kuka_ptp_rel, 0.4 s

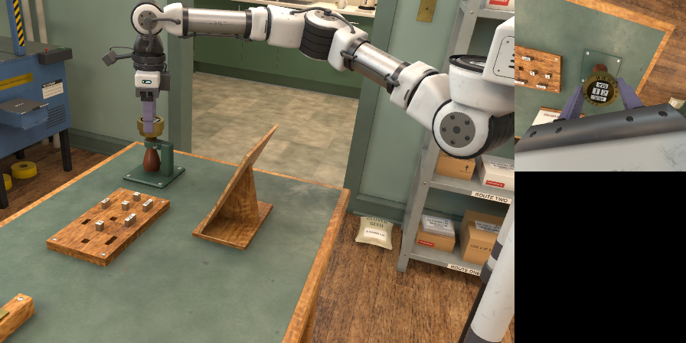R joints 18 105 -98 63 -73 90 4, 866 153 133, 1 0 -100, 65 -76 0, 59. Torso joints 674. Base. Camera 169 831 497, 46 -77 -44, -83 -55 8

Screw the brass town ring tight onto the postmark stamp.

PTP_REL {A1 -0.43, A2 2.40, A3 -4.26, A4 -0.11, A5 4.10, A6 -2.18, A7 48.44}
GRIP(48.7)
SET_torso({t1 0.8})
